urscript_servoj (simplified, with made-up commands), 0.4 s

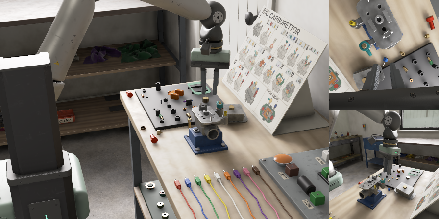R joints 66 28 -18 91 4 68 121, 121 -515 979, -10 8 -99, 42 91 3, 22. Torso joints 463. Camera -1285 -23 1649, 87 -22 -44, -26 -96 -3
servoj([1.1461, 0.4874, -0.3201, 1.5843, 0.0638, 1.1816, 2.1076])
rq_move(205)
set_torso([0.463])

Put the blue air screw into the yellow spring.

servoj([1.0945, 0.5933, -0.3647, 1.5747, 0.0966, 1.1748, 2.3823])
